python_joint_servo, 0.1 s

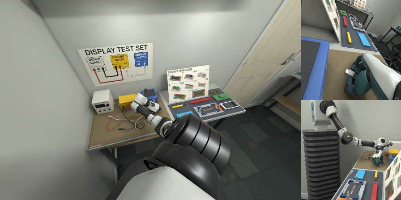R joints 16 26 63 -7 -107 148, 322 -557 -4, 6 -25 -97, -93 -38 3, 7, tips 18 27 106, 18 66 108, 6 31 85, -10 41 66, -22 39 59. Torso joints 455. Base. Head -55 46. Camera 37 -71 706, 40 -57 -72, -82 -57 0
arm.servo_j([0.274, 0.461, 1.101, -0.128, -1.866, 2.589])
arm.gripper.move(0.007)
arm.move_thumb(0.018, 0.027, 0.106)
arm.move_index(0.018, 0.066, 0.108)
arm.move_middle(0.006, 0.031, 0.085)
arm.move_ring(-0.010, 0.041, 0.066)
arm.move_little(-0.022, 0.039, 0.059)
torso.move(0.455)
base.move(0.000, 0.000, 0.000)
head.move(-0.962, 0.801)

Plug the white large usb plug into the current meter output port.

arm.servo_j([0.275, 0.458, 1.093, -0.132, -1.861, 2.590])
arm.gripper.move(0.000)
arm.move_thumb(0.016, 0.035, 0.110)
arm.move_index(0.020, 0.062, 0.110)
arm.move_middle(0.006, 0.033, 0.088)
arm.move_ring(-0.010, 0.040, 0.065)
arm.move_little(-0.021, 0.039, 0.059)
